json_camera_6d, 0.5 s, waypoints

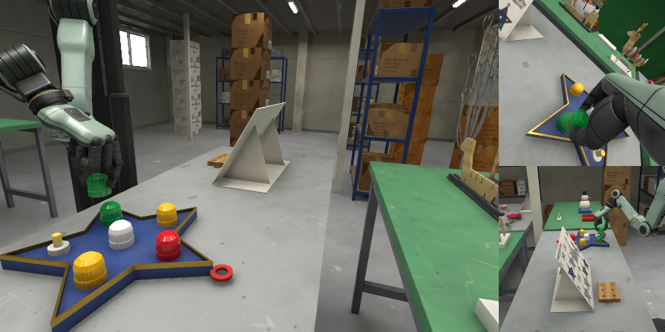R -330 29 598, -3 96 28, 99 6 -12, 23, tips 19 26 149, 20 82 150, 8 54 76, -13 52 68. Base. Camera 330, 3 -96 -28
{"arm": {"position": [-0.330, 0.029, 0.598], "rotation": [0.134, -0.278, 0.951, 0.991, 0.064, -0.120], "gripper": 0.023, "thumb": [0.019, 0.026, 0.149], "index": [0.020, 0.082, 0.150], "middle": [0.008, 0.054, 0.076], "ring": [-0.013, 0.052, 0.068]}, "base": [0.000, 0.000, 0.000]}

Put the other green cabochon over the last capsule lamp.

{"arm": {"position": [-0.351, 0.073, 0.495], "rotation": [-0.156, -0.281, 0.947, 0.987, -0.020, 0.157], "gripper": 0.008, "thumb": [0.020, 0.038, 0.147], "index": [0.021, 0.071, 0.148], "middle": [0.008, 0.053, 0.076], "ring": [-0.013, 0.052, 0.068]}, "base": [0.000, 0.000, 0.000]}
